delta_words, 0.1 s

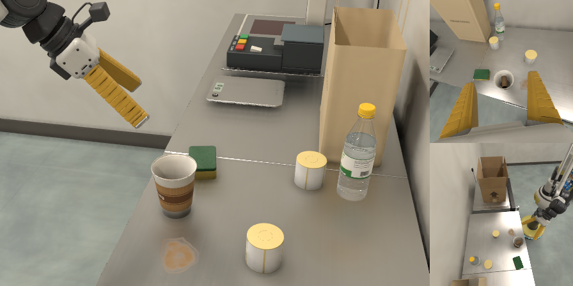R -135 408 755, 63 76 14, 22 0 -97, 111. Camera 666, 0 55 84, 100 0 0

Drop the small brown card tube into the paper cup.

done
